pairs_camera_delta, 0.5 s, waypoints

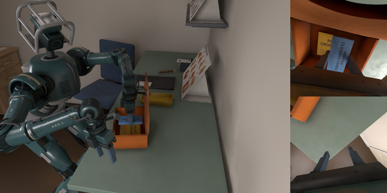R -142 221 808, 18 86 47, 79 16 -59, 60. L -71 111 1070, 0 86 51, 5 51 -86, 54. Base. Camera 1506, 0 -87 -50

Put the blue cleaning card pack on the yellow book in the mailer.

R: position x=+0 y=+0 z=+0 | L: position x=+4 y=+61 z=+17 rotation rx=-0.5 ry=+0.1 rz=-0.2 grip=-7 | base forward=+0 left=+0 turn_left=+0.0
